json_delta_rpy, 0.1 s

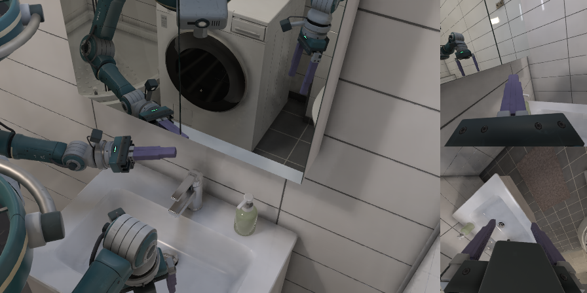R 375 -198 1184, 6 17 -98, -99 -7 -8, 80. L 499 153 1163, 92 -36 17, -34 -93 -14, 0. Camera 341 -622 1957, 24 67 -70, 95 -29 5

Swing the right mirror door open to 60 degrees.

{"left": {"position": {"x": 8.3, "y": 2.6, "z": 1.3}, "rotation": {"roll": -2.0, "pitch": -1.8, "yaw": 1.1}}}
